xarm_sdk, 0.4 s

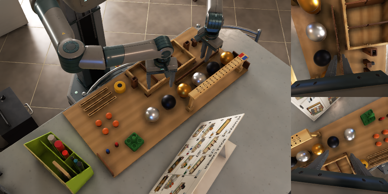R 664 -53 1058, -1 0 -100, -56 -83 0, 90. L 647 286 965, 0 0 -100, -100 2 0, 20. Base. Camera 1197 -598 2181, -40 34 -85, 65 76 0
right.set_servo_cartesian([664.2, -52.7, 1057.7, 179.8, 0.2, -34.0])
right.set_gripper_position(595)
left.set_servo_cartesian([646.9, 286.5, 965.2, -179.9, -0.2, -90.9])
left.set_gripper_position(131)
base.move(0.0, 0.0, 0.0)

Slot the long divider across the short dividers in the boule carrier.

right.set_servo_cartesian([712.1, -75.1, 1077.5, 179.8, 0.0, -45.5])
left.set_servo_cartesian([646.8, 286.4, 965.4, -179.9, -0.2, -90.9])
